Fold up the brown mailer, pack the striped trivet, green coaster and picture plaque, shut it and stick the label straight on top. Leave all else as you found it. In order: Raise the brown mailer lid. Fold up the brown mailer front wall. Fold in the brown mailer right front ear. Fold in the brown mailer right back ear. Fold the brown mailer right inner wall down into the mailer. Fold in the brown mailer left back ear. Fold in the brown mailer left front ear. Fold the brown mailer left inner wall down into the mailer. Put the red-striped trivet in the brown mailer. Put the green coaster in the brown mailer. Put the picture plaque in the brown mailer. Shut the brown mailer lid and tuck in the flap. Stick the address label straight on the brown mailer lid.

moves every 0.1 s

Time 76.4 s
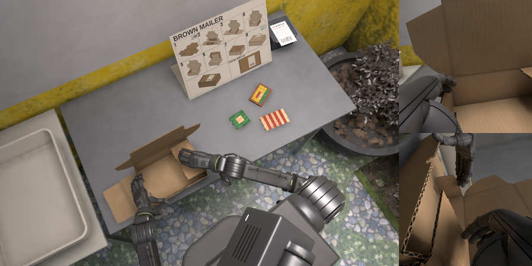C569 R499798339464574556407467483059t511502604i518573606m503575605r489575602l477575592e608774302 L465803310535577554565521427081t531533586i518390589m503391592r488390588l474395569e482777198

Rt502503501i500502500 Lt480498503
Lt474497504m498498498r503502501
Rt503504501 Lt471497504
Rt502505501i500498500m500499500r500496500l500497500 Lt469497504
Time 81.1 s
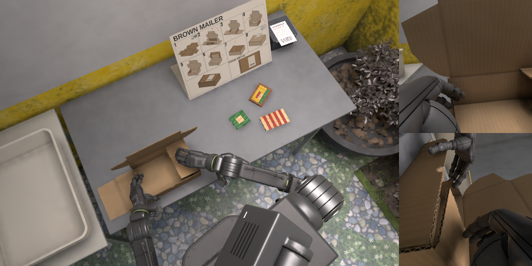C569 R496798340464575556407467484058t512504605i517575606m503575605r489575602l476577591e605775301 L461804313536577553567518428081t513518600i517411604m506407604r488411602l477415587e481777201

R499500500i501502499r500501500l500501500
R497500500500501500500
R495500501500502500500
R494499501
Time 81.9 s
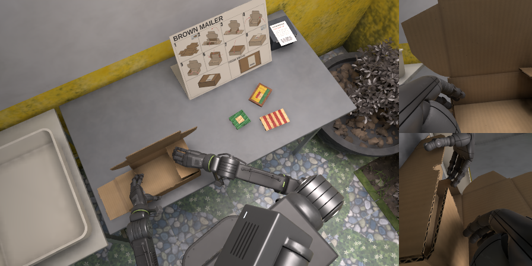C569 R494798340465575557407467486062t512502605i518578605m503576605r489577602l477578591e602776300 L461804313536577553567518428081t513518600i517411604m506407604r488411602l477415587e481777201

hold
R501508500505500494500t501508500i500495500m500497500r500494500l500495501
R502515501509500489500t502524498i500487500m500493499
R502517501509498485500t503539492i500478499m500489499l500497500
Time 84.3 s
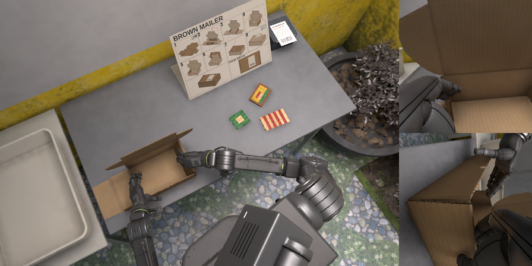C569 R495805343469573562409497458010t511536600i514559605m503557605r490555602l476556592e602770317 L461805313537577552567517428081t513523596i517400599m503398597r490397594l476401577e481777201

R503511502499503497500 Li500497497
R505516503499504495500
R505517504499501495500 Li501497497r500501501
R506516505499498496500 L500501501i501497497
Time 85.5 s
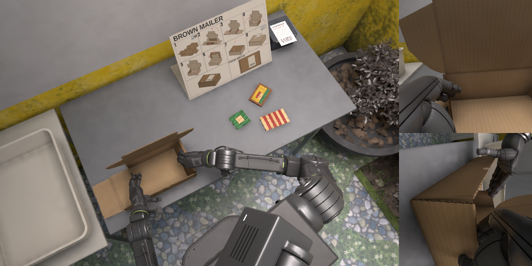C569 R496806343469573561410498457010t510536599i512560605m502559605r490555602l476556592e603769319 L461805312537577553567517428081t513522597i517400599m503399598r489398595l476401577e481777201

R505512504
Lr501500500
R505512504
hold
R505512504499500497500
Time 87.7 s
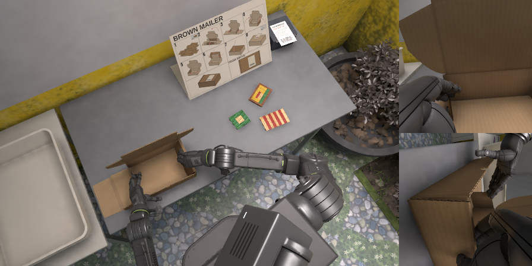C569 R496805343470574560410499456009t512535600i514558605m503557605r490554602l476556592e603769320 L461805313537577552567517428081t513522597i517400599m503399598r490399595l476401577e481777201

Rl501496500
R501499499500500500500
hold
Rt505528482
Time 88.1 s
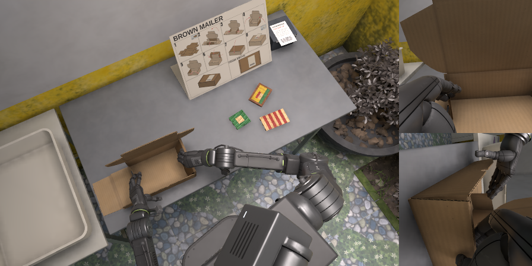C569 R496805343470574560410499456009t513535600i512557605m503556605r490553601l477552592e603768320 L461805313537577552567517428081t513522597i517400599m503399598r490399595l476401577e481777201

R500500500
hold
Rt502515493i503487497m501494498r500499500
Rt501500500i499500500m500499500r500501500
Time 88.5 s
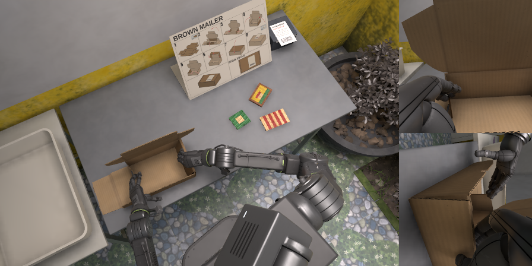C569 R496805343470574560410499456010t513534600i513558605m503556605r490553601l477552592e603768320 L461805313537577552567517428081t513522597i517400599m503399598r490399595l476401577e481777201

Rt500499500i499501500m500501500l500501500
Rt500499500i499501500m500501500r500502500l500502500
Rt500499500i500501500m500502500r500502500l500503500
Rt500499500i500501500m500502500r500503500l500504500
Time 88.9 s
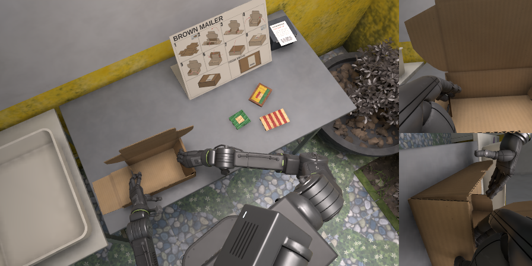C569 R496805343470574560410499456016t512531601i512561606m502559606r490555601l477554592e603769320 L461805313537577552567517428081t513522597i517400599m503399598r490399595l476401577e481777201

Rt500489502i501505500m501503500r500506500l500508500
Rt500485502i503505499r500506501l500509500 Lr499500500
Rt500486502i505504499r500505501
Rt500494501i505502499
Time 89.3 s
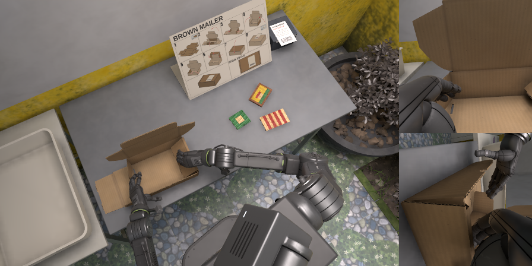C569 R496805343470574560410499456035t512517603i516567605m503562606r490562602l477563592e603769320 L461805313537577552567517428081t513522597i517400599m503399598r489399595l476401577e481777201

R498501499500502500500t500499501i504500500
R494505499500505499500i503499500
R491507498500507498500t500500501
R489506497500508499500i501498501
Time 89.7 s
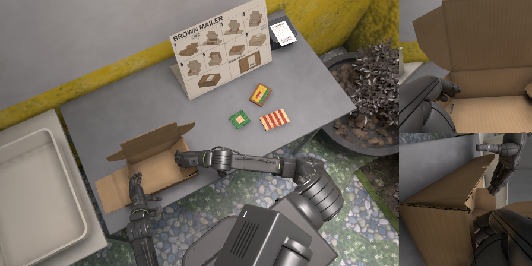C569 R494806343475575562408500462037t512515605i519567605m503562606r490562602l477564592e600771317 L461805313537577552567517428081t513522597i517400599m503399598r489399595l476401577e481777201

R490506497500506499500t501506499i499498500m500498499r500496500l500498499
R493509498500504500500t502515497i498495500m500496499l500496499
R496509499t503521495i498492499m500494498
Rt502515497
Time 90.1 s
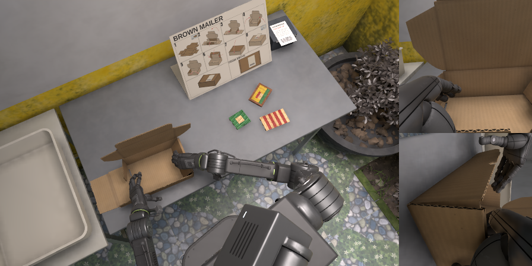C569 R492809343478575562406500466025t512524603i518564605m503559605r490558602l477560591e596774313 L461805313537577552567517428081t513522597i517400599m503399598r489399595l476401577e481777201

Rt501507499r500498500l500498500
Rt501499501i500498500m500497500r500497500l500497500
Rt500498501i500500501
Rt500497501i500501501
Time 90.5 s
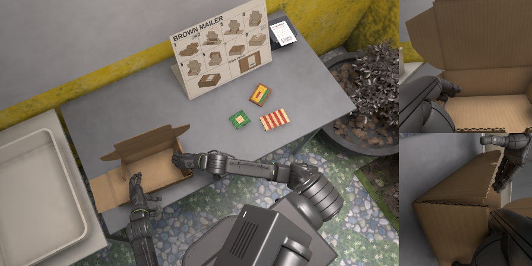C569 R491810342478575563406500466022t512525604i517562605m503558605r490555602l477557591e595774313 L461805313537577552567517428081t513522597i517400599m503399598r489399595l476401577e481777201

Rt500497500m500499500
Rt500498500i501501500
R502500500i500501500
R502499500
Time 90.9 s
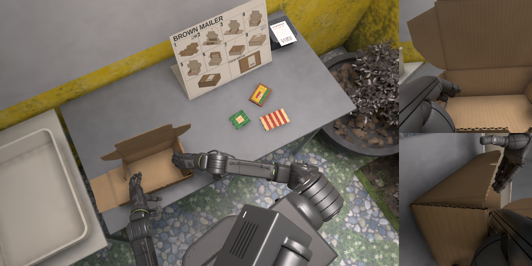C569 R491809342478575563406500466026t512522604i518563606m503558605r490555602l477557591e595774313 L461805313537577552567517428081t513522597i517400599m503399598r489399595l476401577e481777201

Rt500499500
hold
hold
R499500501500503500500t501503500i500499500
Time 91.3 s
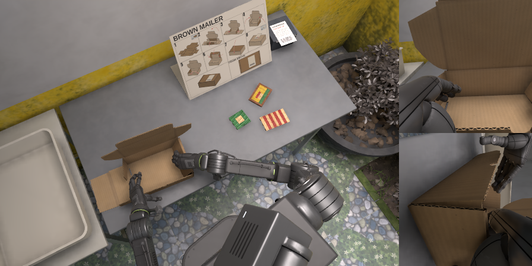C569 R492809343478575563406500466027t512521604i517563606m503558605r490555602l477557591e596774313 L461805313537577552567517428081t513522597i517400599m503399598r489399595l476401577e481777201

R497500502500505500500t502515497i500493499m501495499
R499500502t503528489i500485496m501492497
R501500501501501500500t504535482i500480494m501488496
R503499501501499500500t503525487i500485495m500488495
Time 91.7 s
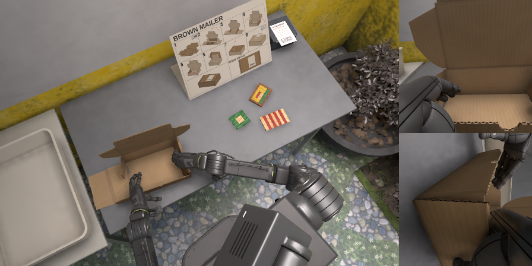C569 R491809343480575564405500470014t513530602i518558605m504557605r490555602l477557591e594775311 L461805313537577552567517428081t513522597i517400599m503399598r489399595l476401577e481777201

R505499500500498500500t502521491i499486496m500486496r500497500l500497500
R505499500500497500500
R504499500500497500500m500488496
Rt501522490
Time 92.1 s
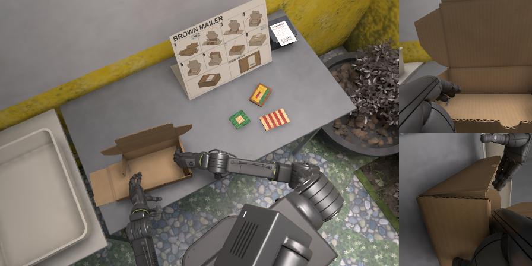C569 R493809344478575563406500466013t514530602i517557604m503555605r490553603l477554591e596773313 L461805313537577552567517428081t513522597i517400599m503399598r489399595l476401577e481777201

R501499500t501524489i500485496m501487495r500498500l500498500
hold
Rm501486495r500495498
hold
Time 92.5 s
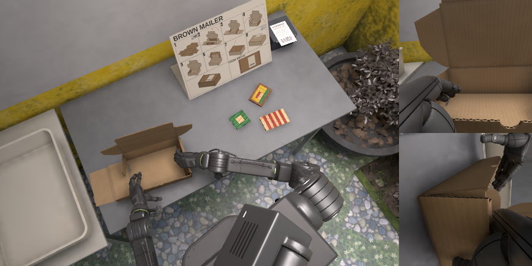C569 R493809344478575563406500466011t514531603i517555605m503553605r490552602l477553591e597773314 L461805313537577552567517428081t513522597i517400599m503399598r489399595l476401577e481777201

hold
Rt501525488i500487495m501488494
Rt502528485i500486494m501487493r500496499
Rt502530482i500484493m500486493
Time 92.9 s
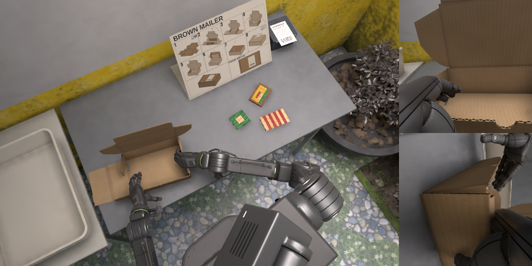C569 R493809344478575563406500466003t514535602i517551603m504550604r489551602l477552591e597773314 L461805313537577552567517428081t513522597i517400599m503399598r489399595l476401577e481777201

Rt502528483r501494498
Rt503530482i500484494m501485493l500498500
Rt503530481l500497500
R500499499t503531481m501484493
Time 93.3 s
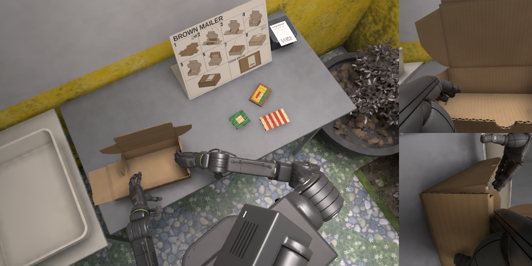C569 R493809344478575563406500466003t514535602i519550604m507550604r490550602l477550591e597773314 L461805313537577552567517428081t513522597i517400599m503399598r489399595l476401577e481777201

hold
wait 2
R501503499
R501506499t502532480m497484492l501499500
R501509499
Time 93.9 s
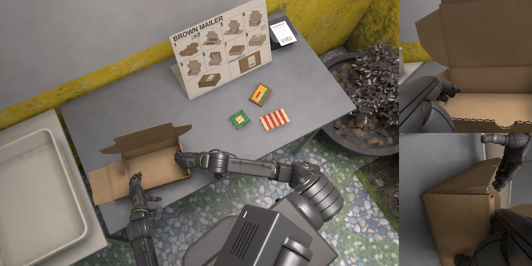C569 R493810343477574563406500466003t513534602i519550604m502549605r490550602l477550591e597773313 L461805313537577552567517428081t513522597i517400599m503399598r489399595l476401577e481777201

R501511499l502498500
R501513501i498486494m503486493
R501515501t508534478i498484493m504489495l499499500
R501518502
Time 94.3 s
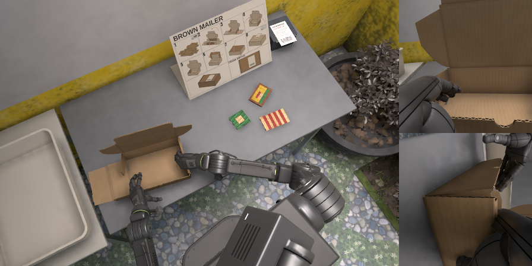C569 R493811343477575562406500466003t510534602i516550604m501549605r490549601l477550592e596773313 L461805312537577552567517428081t513522597i517400599m503399598r489399595l476401577e481777201

R501520502
R501520502m502488494l500497499
hold
hold
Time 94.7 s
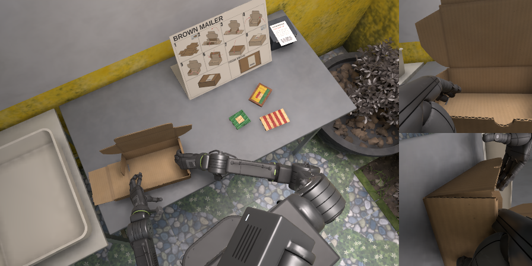C569 R493811343478576561406499467003t509533602i516549603m504549605r490549601l476549592e596773313 L461805312537577552567518428081t513522597i517400599m503399598r489399595l476401577e481777201

hold
Ll500501500
hold
hold
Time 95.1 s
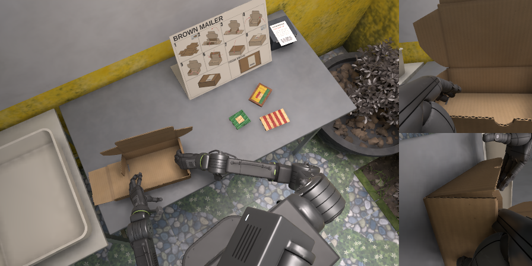C569 R493811343478576561406499467003t509533602i516549603m504549605r490549601l476549591e596774313 L461805312537577553567518428081t513522597i517400599m503399598r489399595l476402577e481777201

Ll500501500
R501516502 L499496502t500503498i500496496m500497498r500497498l500499500
R501512501 L499486502t500508493i500490491m500491493r500491493l498493493
R501508500 L498478502t500508494i501489491m500491493l498493492
R501504500 L498474501i501491492r500494495l499496495
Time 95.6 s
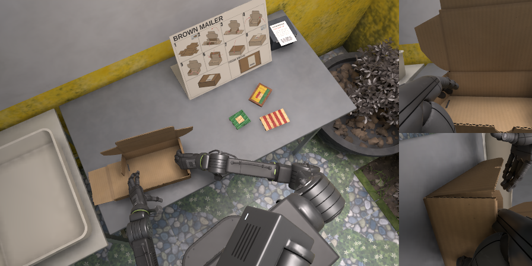C569 R493811343478576561406500467003t509533602i516549604m504549605r490549601l476549591e596774313 L461801312537577552567517428081t513529591i517392593m503391593r489391590l475398573e481777201

R507503501502498500500 L503476503499500499500t500502498i500498497l499497496
R518503505502497500500 L510483506498499498500t500501498
R528503509502496500500 L516488510497499498500
R534503512502496500500t507533478i501482491r500496499l500499500 L520492511497499498500
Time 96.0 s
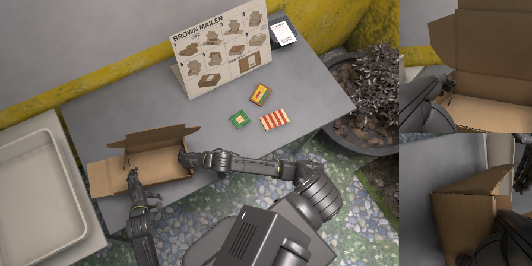C569 R497811344476575561407500464003t512535602i516552604m505550605r490548601l477547591e601771315 L463794314538577551568514428081t513531589i517390590m503389591r489389588l475397572e482778204

R535504513501495500500i501480490m500487493r500498500 L522493512497500497500l500499499
R534503513500495500500 L521493512496499497500l499498497
R533503513500495500500 L520494512496499497500e508503518
R534504513501496499500t504532478i498480491r500497499l500501500 L520495512496499497500e501502516
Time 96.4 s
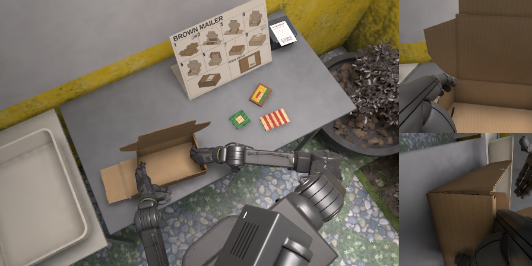C569 R508810348472575560409500458003t512535602i520551604m506550605r490549602l477548591e613763321 L471792319540578548569509428081t513531589i517390590m503389591r489389588l475396571e487780210

R534504513501496499500 L520497513496500496500e494500514
R534504513500495499500r500494498l501499500 L520498513496500496500e490499514
R534503513500495500500 L520501512495500496500e489499514
R533503513500495500500 L519503512495500496500e488499514
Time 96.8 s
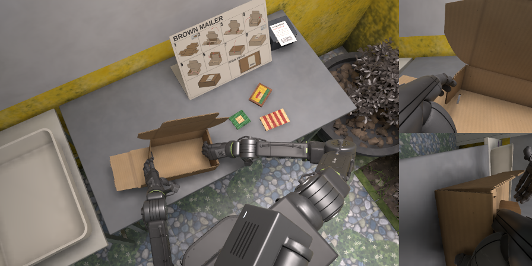C569 R520811352469575559412500453003t513535602i514552604m505550605r490546601l477547591e622753327 L478791323543579544570502428081t513531589i517390590m503389591r489389588l475396571e484780215

R529505511500496499500 L519505512495500496500e488498515
R520509508 L518505512496499495500e488497515
R512511504t503532479m499487494l499501500 L515505510496499496500e490497512
R507511502t506532478i503481493m499488495r500497499 Le494499508
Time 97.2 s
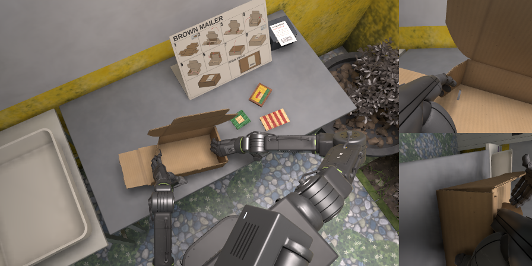C569 R526811355467575557413500450003t512535602i514552604m504550605r490545601l478547591e626745330 L485793327547579540570494429081t513531589i517390590m503389591r489389588l474396571e480779221

hold
hold
R506511501501499499500
hold
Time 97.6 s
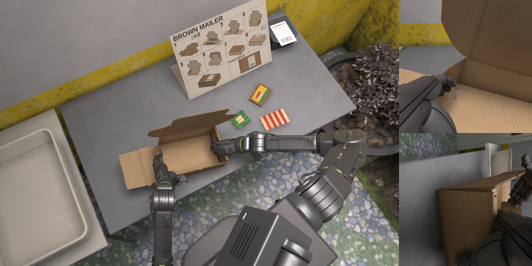C569 R526811355466575558413499450004t513535602i523555606m503549605r489545601l477548591e626745330 L485793328548579539570493429081t513531589i517390590m503389591r489389588l474396571e479779222

hold
R505511501
hold
hold
L502500503
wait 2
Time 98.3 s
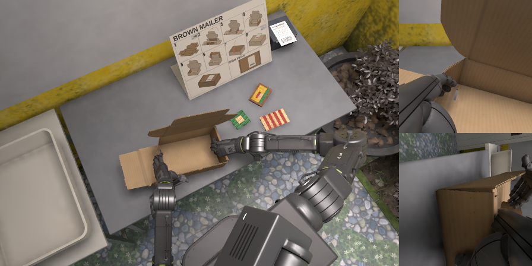C569 R527811355466575558413499450004t513535602i523554606m503549605r489545601l477548591e626745330 L486793328548579539570493429081t513531589i517390590m503389591r489389588l474396571e480779222

hold
L501501501
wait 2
R502510499501502498500
R500510498501506498500 L500500502500501500500
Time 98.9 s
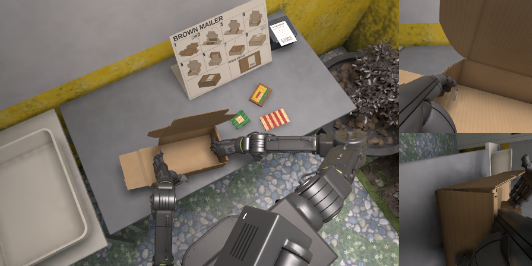C569 R526811355468575558412499452004t513535602i523554605m503549605r489545601l477548591e626746330 L486793328548579539570493429081t513531589i517390590m503389591r489389588l474395571e480779222

R497509497501508499500 L495500506500504500500
R496508497501509499500 L488500510500509500500
R495508497501510499500 L482499513500512500500
R495507497501510499500 L480499514500512500500
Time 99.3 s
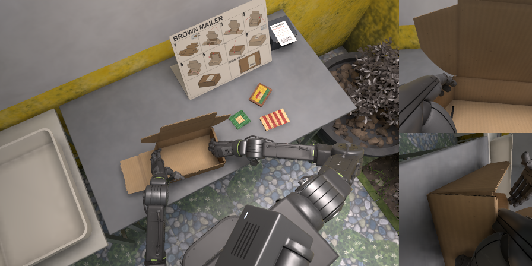C569 R525811354475575561407499462003t511534602i523550605m503549605r489548602l477548591e625753323 L482793332552579533562493422081t513531589i517390590m503389591r489389588l474395571e474777225

R495507497501510499500 L485499510501508500500
R495506497502510499500i493484492l501499500
R496506498502507500500
R497505499
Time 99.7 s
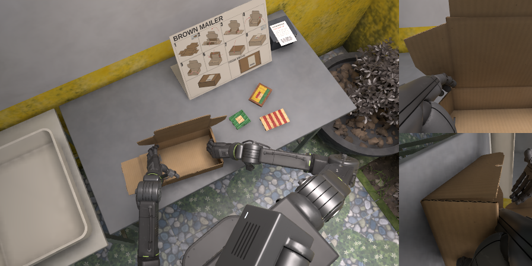C569 R524811353482575564404501472003t509533602i516548604m503549605r489549602l476550592e623760315 L479793334553579531558493419081t513531589i517390590m503389591r489389588l474395571e469775227

hold
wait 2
Rt510535477l500498499
L498500499
L497500498
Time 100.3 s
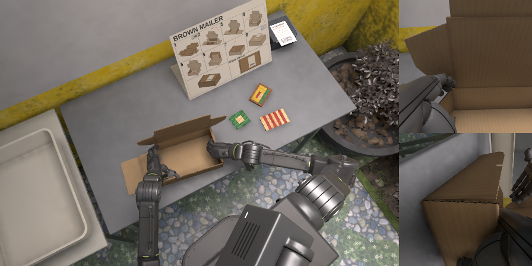C569 R524811353482575564404501472003t508532602i515548603m503549605r489549602l476549592e623761315 L479793333553579531558493419081t513531589i517390590m503389591r489389588l474395571e469775227

hold
hold
hold
L499502500
Rt509535477l499498500 L498508501
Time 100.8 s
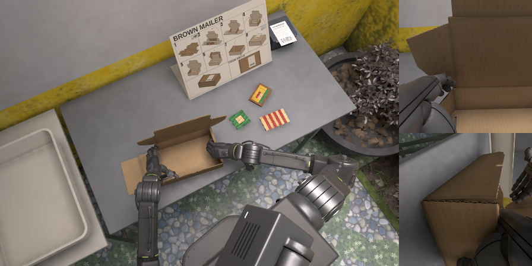C569 R524811353482575564404501472003t508532602i515548603m503549605r489549602l476549592e623761315 L479793333553579531558493419081t513531589i517390590m503389591r489389588l474395571e469775227

L497514502500501500500
L498515502
Ri502485492l500499500 L499513500500501500500
L501510497500503500500
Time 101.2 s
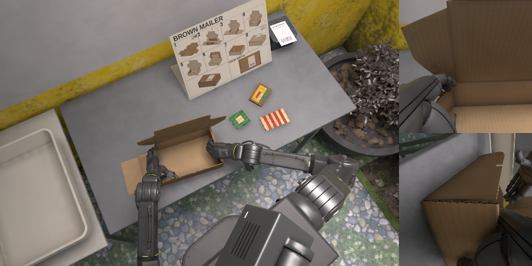C569 R524811353482575564404501472003t508532602i517548603m503549605r489549602l475549592e623761315 L478798334553579531557493418081t513531589i517390590m503389591r489389588l474395571e469775227

Ri500487494l500500499 L502507495501504501500
R499504500i497491496r501494498 L503506494502505501500r499501501
R499502500 L504505493502505501500r498502502
R499502500500498500500i499488495l500497500 L506504491501501500500
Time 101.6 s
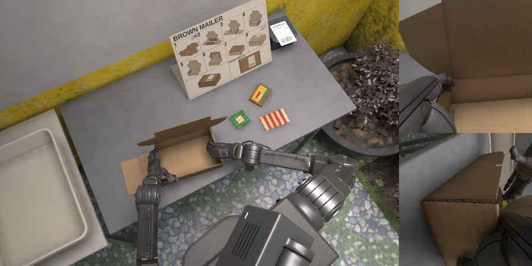C569 R524811354482575564404501472003t508533602i518549603m503549605r489549603l475550591e623761314 L479799332553579530553497415081t513531589i517390590m503389591r491387586l474395571e468775224

R499502500500495500500 L508503489500497499500r497504503
R499502500500492500500 L509502487499493499500
R499502499500491500500l501500500 L509501486499492499500r497505504l500499499
R500503500501491500500 L510501485499492499500r496505504
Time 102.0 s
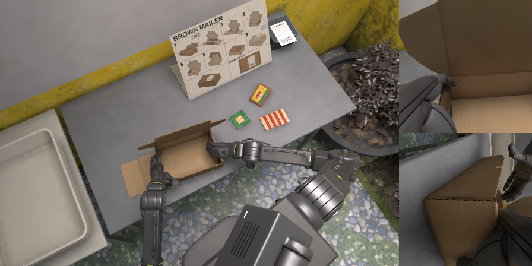C569 R523811353478575562406501465003t509533602i519549604m503549605r489549602l475549592e623757319 L482800328551579534558497418081t513531589i517390590m503389591r491387586l474395570e473777219

R501503500500492501500 L510501485500492499500r496505504
R501503500500492501500t508534478m501488494l500498500 L510502485499492499500
R502503500500492501500 L509501487499492499500
L506500491500494500500
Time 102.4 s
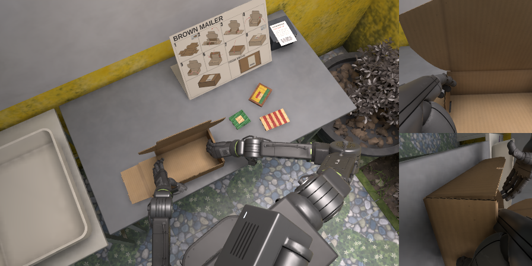C569 R523811353472575560410501456003t509533602i519549604m502549605r489549602l476549592e624753325 L485800323548579538566496425081t513531589i517390590m503389591r487391589l474395570e480779214

R502503500501496500500m502489494l500501500 L503500495500497500500r501500500
L501500498
Lr502499499
Rl501499500 Lr502499499
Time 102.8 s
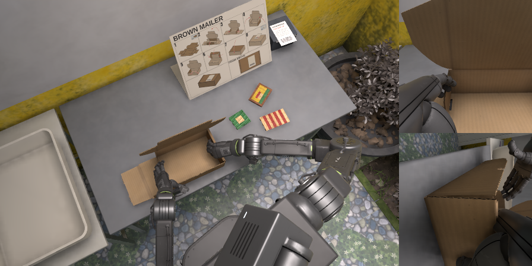C569 R523811354470575559411501454003t510533602i519549604m503549605r489548602l476549592e624751326 L486800322547579540568496426081t513531589i517390590m504390591r488390589l474395570e482779213

Lr502499499
Lr502499499
hold
L501500500
Lr501499500
hold
Lm499499500
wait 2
L500501500
